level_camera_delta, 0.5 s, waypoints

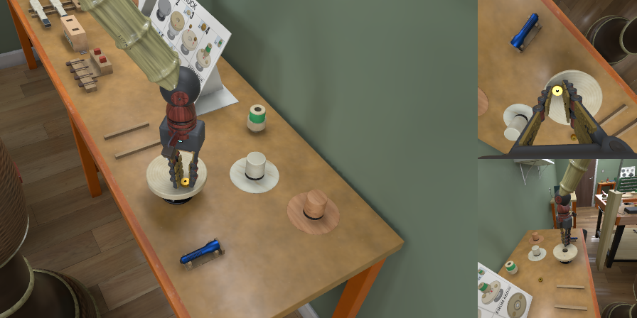R -86 843 752, 1 100 0, -97 1 23, 22. Camera 1790, 4 71 70, 100 -5 0

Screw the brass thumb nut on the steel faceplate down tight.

R501500501501630499490
